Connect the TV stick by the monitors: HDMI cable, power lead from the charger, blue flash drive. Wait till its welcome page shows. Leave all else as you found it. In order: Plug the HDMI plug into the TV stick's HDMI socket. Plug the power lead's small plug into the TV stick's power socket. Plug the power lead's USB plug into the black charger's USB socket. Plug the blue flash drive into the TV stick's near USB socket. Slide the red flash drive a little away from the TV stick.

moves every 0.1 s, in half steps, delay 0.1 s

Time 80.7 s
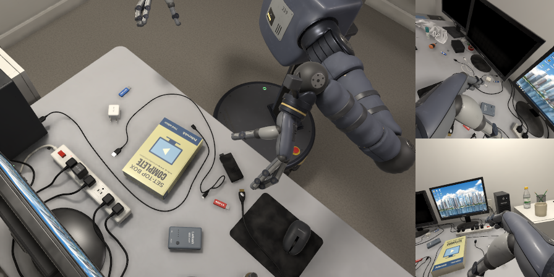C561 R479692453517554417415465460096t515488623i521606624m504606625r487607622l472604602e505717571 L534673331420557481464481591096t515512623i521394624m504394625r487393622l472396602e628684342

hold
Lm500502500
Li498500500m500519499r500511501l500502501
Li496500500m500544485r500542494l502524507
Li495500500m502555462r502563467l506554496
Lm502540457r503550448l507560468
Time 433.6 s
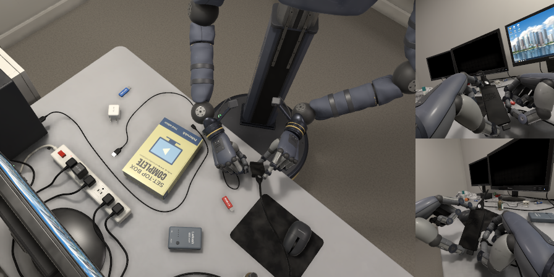C561 R549746357572562469492463407000t517534607i519554609m507544568r490542560l478541555e511688462 L559738355440561448504567574061t515505624i515403625m507455563r490457556l478458551e657684403

R501502502
hold
R501502502
Rt501504498
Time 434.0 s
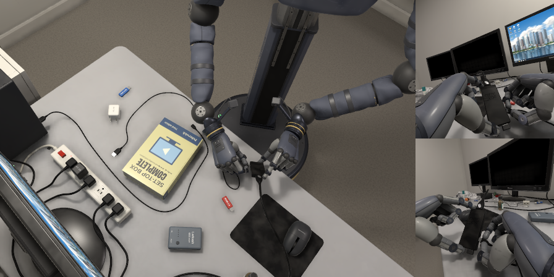C561 R549746357572562469492463407000t517534607i519554609m507544568r490542560l478541555e511688462 L559738355440561448504567574061t514505624i515403625m507455563r490457556l478458551e657684403

hold
hold
hold
hold
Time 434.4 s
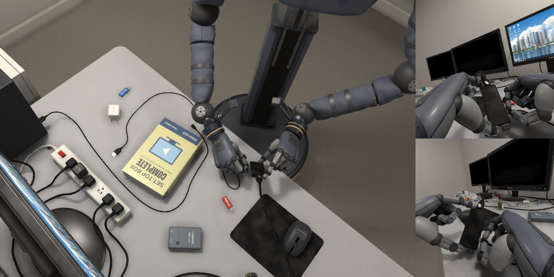C561 R549746357572562469492463407000t517534607i519554609m507544568r490542560l478541555e511688462 L559738355440561448504567574061t514505624i515403625m507455563r490457556l478458551e657684403

R497498499
R494498499
R493498497
R493500497
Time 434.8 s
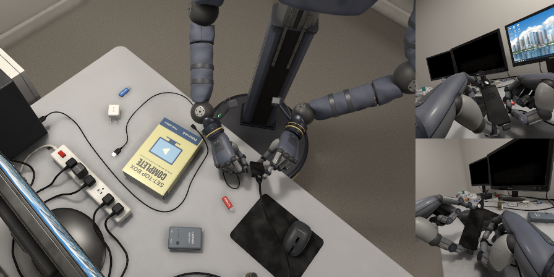C561 R548746357572562469492463407000t518534607i519554609m507544568r490542560l478541555e511688462 L559738355440560448504567574061t515505624i515403625m507455563r490457556l478458551e657684403

hold
R502500499
hold
R504498500
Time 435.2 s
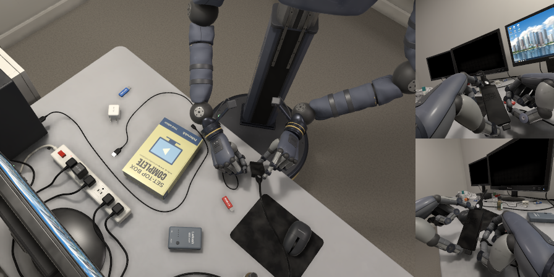C561 R548746357572562469492463407000t518534607i519554609m507544568r490542560l478541555e511688462 L559738355440560448504567574061t515505624i515403625m507455563r490457556l478458551e657684403

R504500500
R504500500
hold
hold
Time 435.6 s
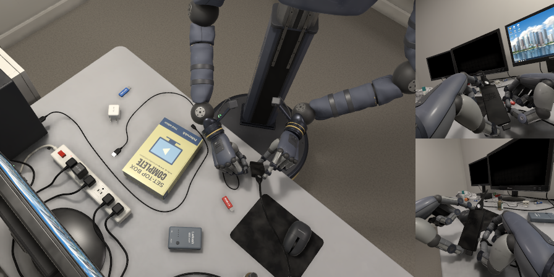C561 R548746357572562469492463407000t518534607i519554609m507544568r490542560l478541555e511688462 L559738355440561448504567574061t515505624i515403625m507455563r490457556l478458551e657684403

hold
R501500502
hold
R502502503
hold
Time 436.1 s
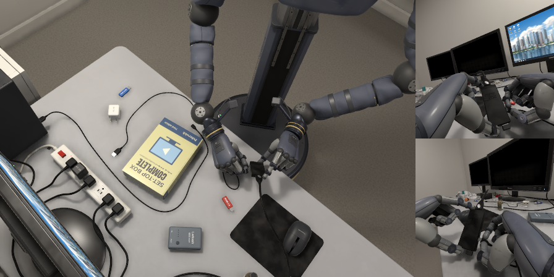C561 R548746357572562469492463407000t518534607i519554609m507544568r490542560l478541555e511688462 L559738355440561448504567574061t515505624i515403625m507455563r490457556l478458551e657684403

R502502503
hold
R501502502
hold
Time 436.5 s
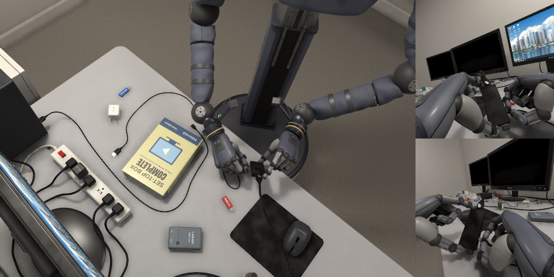C561 R549746357572562469492463407000t518534607i519554609m507544568r490542560l478541555e511688462 L559738355440561448504567574061t514505624i515403625m507455563r490457556l478458551e657684403

Lt504466501
R500500500
hold
R500498500499494506500
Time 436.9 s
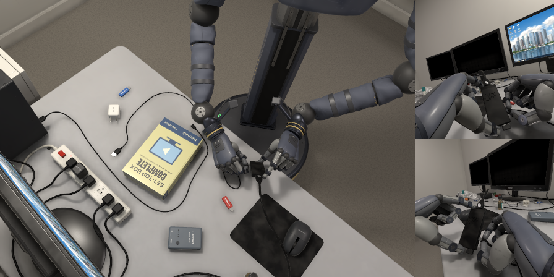C561 R549746357572562469492463407000t518534607i519554609m507544568r490542560l478541555e511688462 L559738355440561448504567574061t515505624i515403625m507455563r490457556l478458551e657684403

R501498497499486513500
R502496496501482516500e455490481
R502496496501484516500 Lt501466500
R502498499500484514500
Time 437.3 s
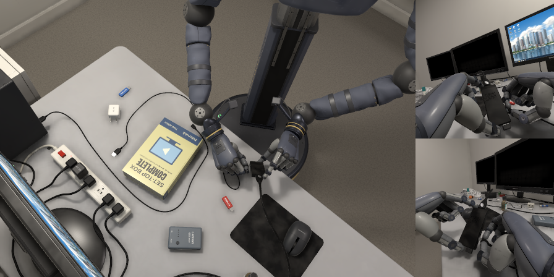C561 R549746357569568476505463407000t518534607i519554609m507544568r490542560l478541555e504686459 L559738355440561448504567574061t516505624i515403625m507455563r490457556l478458551e657684403

R503498498500486512500
R502498499500492507500
hold
hold
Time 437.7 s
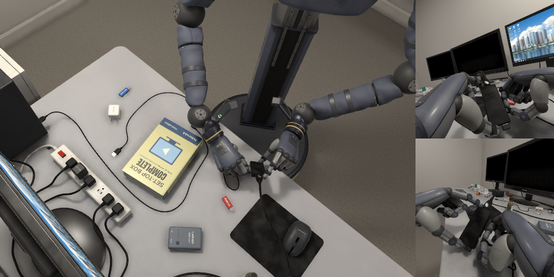C561 R549746357566573481514464408000t518534607i519554609m507544568r490542560l478541555e500685457 L559738355440561448504567574061t515505624i515403625m507455563r490457556l478458551e657684403

R501500502500504500500 L499498503500496496500
R501500502500506500500 L498496504499492491500
R501498502501506502500 L498496504498490489500
R502496499500504504500 L498496504496490490500
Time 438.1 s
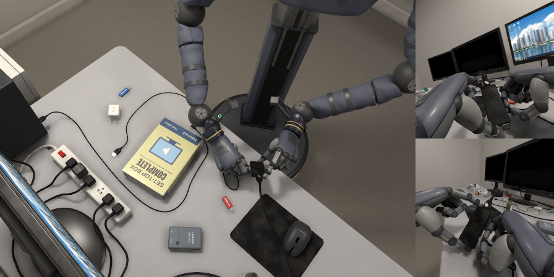C561 R549746357565573480512464408000t518534607i519554609m507544568r490542560l478541555e500685458 L559738355444563446505567574061t515505624i515403625m507455563r490457556l478458551e656685405

R502498499500504504500 L496496505497490492500
R500498500500506504500 L496496505499490491500
R501498502500504504500i500496497 L496496505498490489500
R501500502499502503500m500500499r500500499 L496496505498492489500
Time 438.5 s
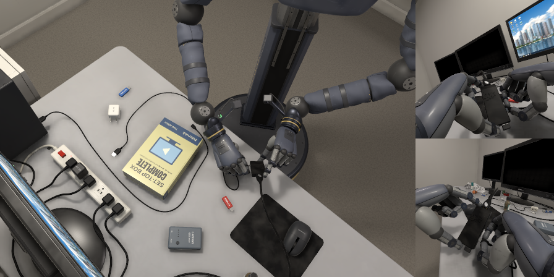C561 R548745357561576478510465407000t517534607i519554609m507544568r490542560l478541555e499684459 L559737356453566441504568573061t515505624i515403625m507455563r490457556l478458551e654686407

R500500500499502503500
Rt502505498l501500499
Rt502504498i501496498
Ri501497498l501500500
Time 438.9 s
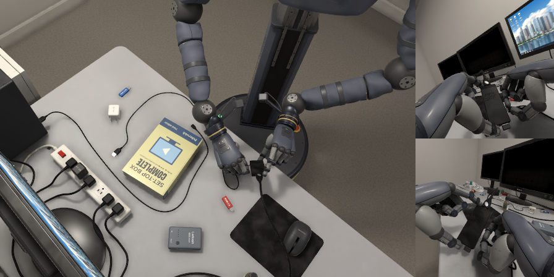C561 R548746357560577477510465407000t518534607i519554608m507544567r490542560l478541554e498684459 L559737356457567440504568573061t515505624i515403625m507455563r490457556l478458551e653686408

Rt501504498m499500501
Ri501496498
R502498499t501505498m500500499
Rt501506497i501495497r500500499l500500499
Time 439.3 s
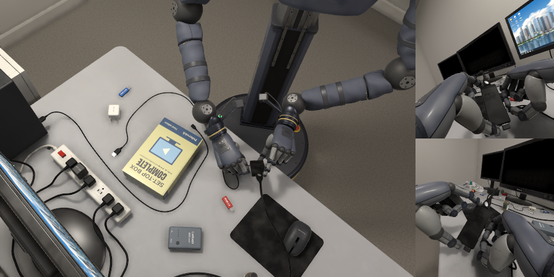C561 R548746357560577477510465407000t518534607i519554608m506544568r490542559l479541554e498684459 L559737356457567440505568573061t515505624i515403625m507455563r490457556l478458551e653686408

Rm500500497r500501498l500501498
R502498499t501507497i500494497
Rm500501498r500501498l500501498e493498497
Rm500501498
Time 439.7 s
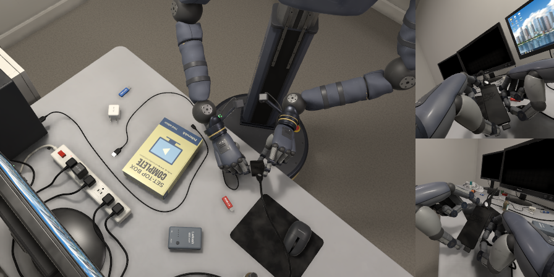C561 R549745357560577477510464407000t518534607i519554608m506544565r490542558l478542552e498684459 L559737356457567440504568573061t515504624i514403625m507455563r490457556l478458551e653686408

Rr499501498
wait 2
R500500500
hold
R501500497
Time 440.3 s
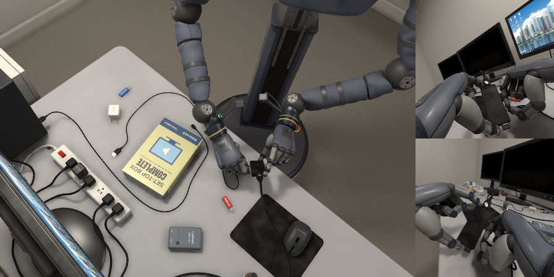C561 R548745357560577477510464407001t518534607i519554609m506545563r489543556l478542551e498684459 L559737356457567440504568573061t515504624i514403625m507455563r490457556l478458551e653686408

hold
R502500499
hold
hold
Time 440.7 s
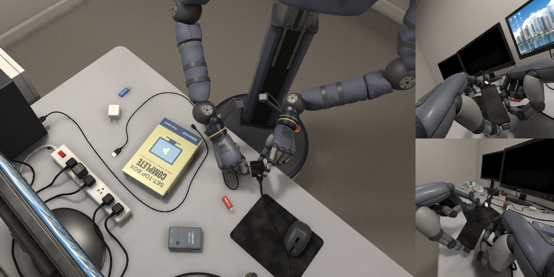C561 R549745356560577477510464407001t518534607i519554609m506545563r489543556l478542551e498684458 L559737356457567440504568573061t515504624i514403625m507455563r490457556l478458551e653686408

R500500500498502497500 L498498501500496496500
R500500500497504495500 L498498504499492491500
R502500499503502498500 L496496505498490489500
R502500499509500499500 L494496506498490489500
